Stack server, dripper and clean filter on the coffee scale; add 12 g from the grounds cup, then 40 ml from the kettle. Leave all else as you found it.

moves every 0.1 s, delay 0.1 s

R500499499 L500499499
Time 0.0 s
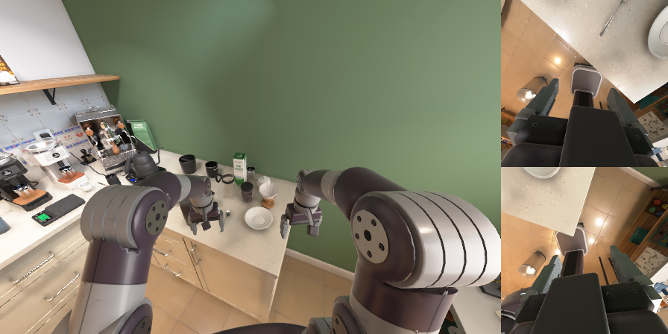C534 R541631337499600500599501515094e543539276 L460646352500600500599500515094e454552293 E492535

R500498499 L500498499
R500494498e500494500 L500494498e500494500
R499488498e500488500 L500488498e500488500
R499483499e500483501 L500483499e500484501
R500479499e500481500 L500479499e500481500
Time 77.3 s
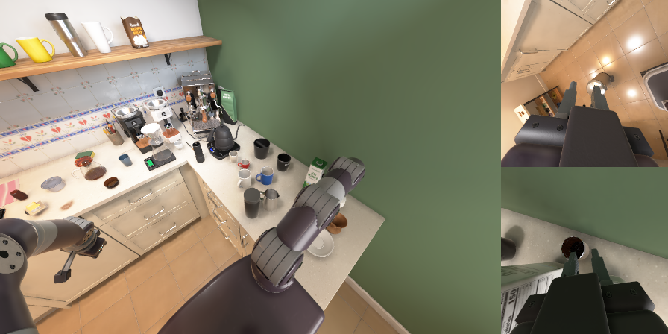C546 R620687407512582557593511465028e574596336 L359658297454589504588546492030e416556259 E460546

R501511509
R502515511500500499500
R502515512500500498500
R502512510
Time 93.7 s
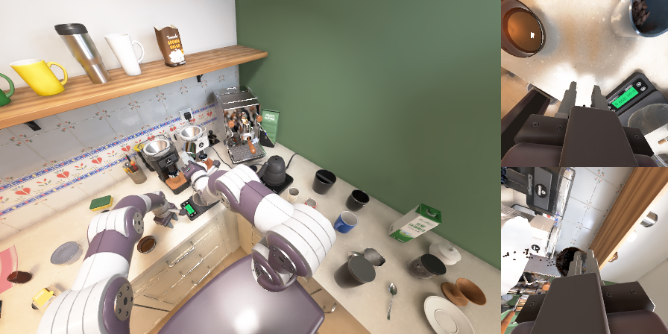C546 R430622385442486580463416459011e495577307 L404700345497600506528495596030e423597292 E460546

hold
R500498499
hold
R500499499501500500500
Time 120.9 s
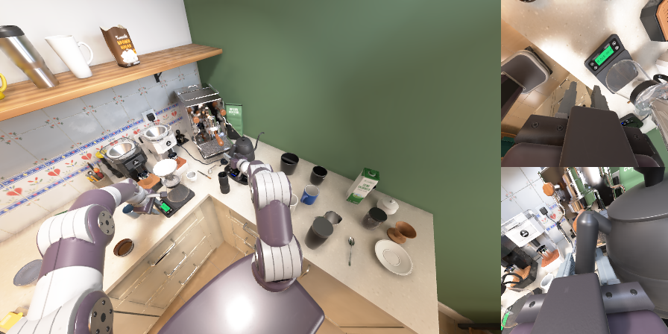C546 R466663439437514576576528558042e511608343 L389676352500596529491472595030e416583282 E460546

R494447488504496496500 L476506506510485497500
R489453477505492497500 L476506504511484497500
R485461466505488497500 L475506504511484498500
R482473458504485497500 L475506505510485498500
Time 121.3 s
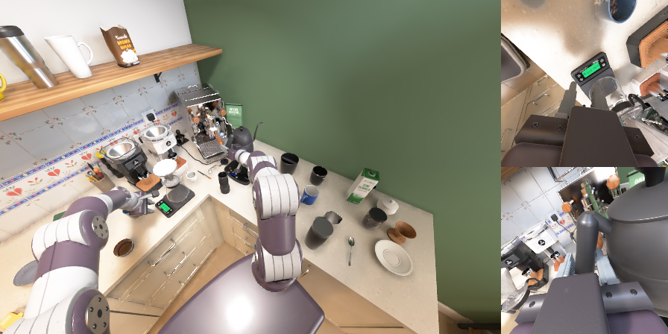C546 R463647431431514571572527564042e511592336 L380679355497591540471461587030e410588281 E460546

R479483454504484497500 L475507504510485498500
R478490452504483498500 L474507503510484498500
R479491451504483498500 L473507502510484498500
R480491450504483498500 L475505502509485499500
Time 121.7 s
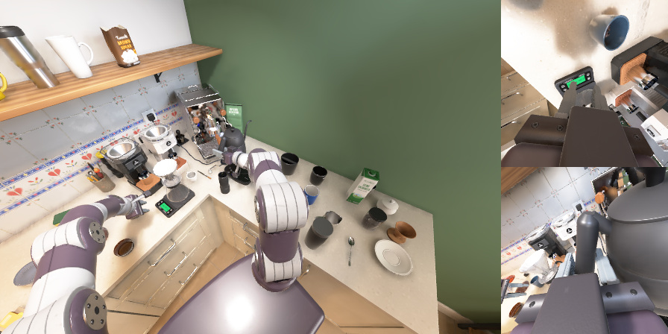C546 R454643412417514553555527579042e511585330 L368683357489585551450451572030e406594280 E460546

R480491449505483498500 L477505500508485499500
R480492449505482499500 L480504500508487499500
R480492450504482499500 L483503500507490499500
R481492450504483499500 L486502499505492500500
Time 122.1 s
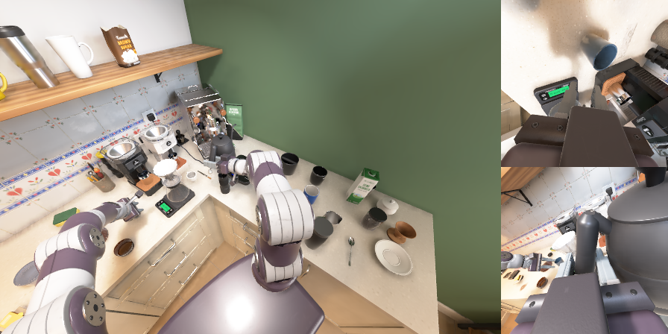C546 R445641388405515528531528591042e510581326 L358686359480579558435445552030e404600279 E460546

R481492449505484499500 L489502499504493500500
R481493449505483500500 L492500499503495500500
R482493449505483500500 L495499498502497500500
R482493449505484500500
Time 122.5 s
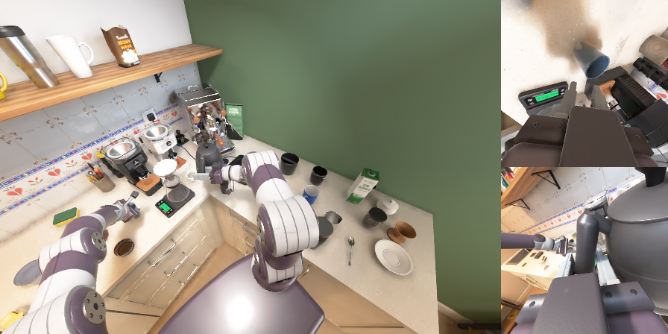C546 R437640366401515504508527596042e508578321 L354687359475577559431443545030e403602279 E460546

R482493449504484500500 L500499498
R483492450504483501500
R484492451505484501500
R486493454505485501500
